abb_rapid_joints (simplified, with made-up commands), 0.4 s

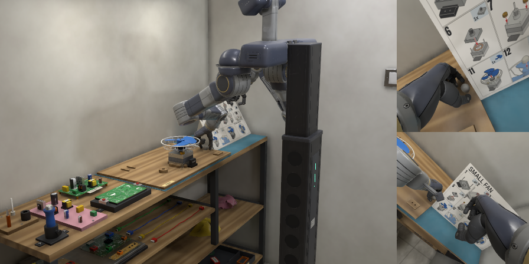R joints 90 40 -52 126 60 -104 -7, 358 -341 1049, 0 1 -100, 98 19 0, 14, tips 17 27 106, 17 68 108, 6 44 74, -10 41 66, -22 39 60. L joints -17 60 -89 64 23 -66 100, 461 -206 850, 0 -21 -98, -100 2 0, 22, tips 15 -21 125, 15 -73 126, 6 -43 75, -10 -40 67, -21 -39 59. Torso joints 635. Base. Camera -680 1646 1476, 52 -82 -24, -84 -53 -2
T_ROB_R: MoveAbsJ [89.8,39.8,-51.9,126.2,59.6,-103.8,-6.8], v10, fine, tool0;
T_ROB_R: g_MoveTo 14.2;
T_ROB_R: Set_thumb [17.1,26.6,106.3];
T_ROB_R: Set_index [17.0,67.9,108.1];
T_ROB_R: Set_middle [6.1,43.6,74.2];
T_ROB_R: Set_ring [-9.8,40.5,66.3];
T_ROB_R: Set_little [-21.6,38.8,59.8];
T_ROB_L: MoveAbsJ [-17.3,59.8,-89.4,63.9,22.9,-66.2,99.8], v10, fine, tool0;
T_ROB_L: g_MoveTo 21.7;
T_ROB_L: Set_thumb [14.9,-21.4,124.8];
T_ROB_L: Set_index [15.4,-72.7,125.6];
T_ROB_L: Set_middle [6.3,-43.4,74.6];
T_ROB_L: Set_ring [-9.7,-40.2,66.6];
T_ROB_L: Set_little [-21.2,-38.8,59.2];
Set_torso [635.3];
Set_base [0.0,0.0,0.0];

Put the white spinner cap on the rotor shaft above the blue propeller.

T_ROB_R: g_MoveTo 14.7;
T_ROB_R: Set_thumb [17.1,26.5,106.3];
T_ROB_R: Set_index [16.6,67.9,108.3];
T_ROB_R: Set_middle [6.1,43.2,74.2];
T_ROB_R: Set_ring [-9.8,40.1,66.1];
T_ROB_R: Set_little [-21.4,39.2,59.6];
T_ROB_L: g_MoveTo 7.2;
T_ROB_L: Set_thumb [15.0,-31.6,124.8];
T_ROB_L: Set_index [15.4,-60.9,125.9];
T_ROB_L: Set_middle [6.0,-43.5,75.0];
T_ROB_L: Set_ring [-9.8,-41.0,66.1];
T_ROB_L: Set_little [-20.9,-38.9,59.2];
Set_base [0.1,0.0,0.0];
